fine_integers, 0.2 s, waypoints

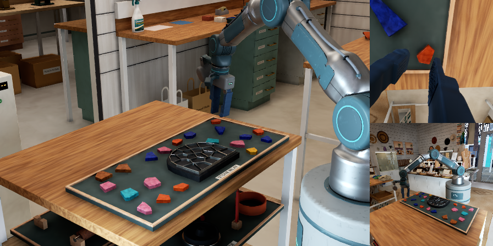R 531 -534 939, 10 -6 -99, 82 -56 11, 36. Base. Camera 134 1070 1516, 29 -89 -35, -95 -30 -1
53126,-53402,93940,26907,14245,890,3604,0,0,0

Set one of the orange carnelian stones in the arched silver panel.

53724,-53843,93746,27063,13527,852,3604,0,0,0
